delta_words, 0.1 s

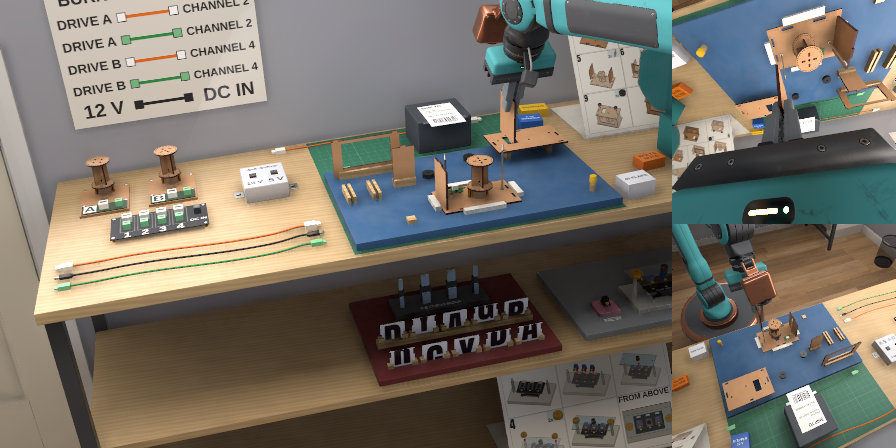R 265 602 1494, -8 92 38, -98 -1 -20, 3. Camera 808, -4 48 88, 100 8 0

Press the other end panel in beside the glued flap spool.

R right 6 down 60 away 1 tipaway 0 close 3
